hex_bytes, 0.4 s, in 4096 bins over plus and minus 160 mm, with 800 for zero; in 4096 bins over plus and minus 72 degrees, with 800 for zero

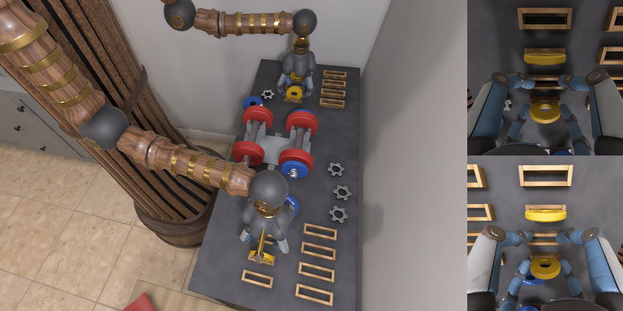R 28 783 235, 0 100 0, -50 0 87, 82, tips 0 -48 176, 43 0 175, 5 54 178, -53 -5 178. L 186 784 830, 0 100 0, 87 0 50, 81, tips 0 48 176, 42 0 175, 5 -53 178, -53 5 177. Base. Camera 1621, -8 84 54, 100 9 0

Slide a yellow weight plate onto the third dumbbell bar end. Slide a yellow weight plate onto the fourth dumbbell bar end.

7FD8058018008008009F28007FF7F38008008007D37FA7FF80F82F80A800800800800800800A2D8008037FF7FE8008008097F57FF7F57FC804800800800
